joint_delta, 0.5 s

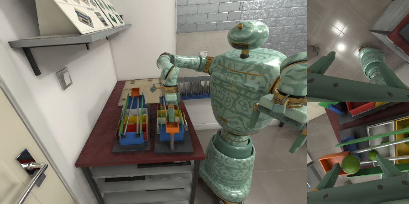R joints 115 18 -93 88 -109 98 68, 539 -20 170, 8 15 -98, -46 -87 -18, 91. L joints 13 138 8 123 160 -84 53, 384 331 249, 1 0 -100, 0 -100 0, 110. Torso joints 236. Base. Camera 848 488 592, -35 -79 -50, -90 43 -6

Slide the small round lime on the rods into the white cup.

R549613507644506540514500 L500501500500500500500500 B500500500
